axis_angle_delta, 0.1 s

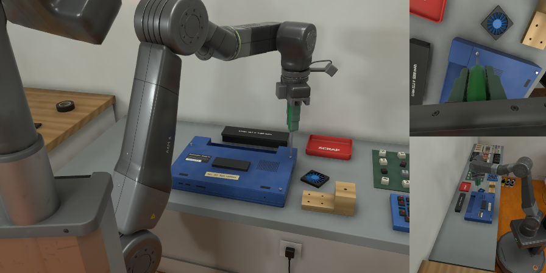R 435 -396 972, -1 0 -100, -100 -7 1, 24. Base. Camera -486 -192 1438, 88 3 -47, 0 -100 -5

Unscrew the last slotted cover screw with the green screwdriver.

position: 0.0 0.0 -0.2; rotation: -0.01 0.00 -1.00 21.7; gripper: 0.0
base: 0.0 0.0 0.0
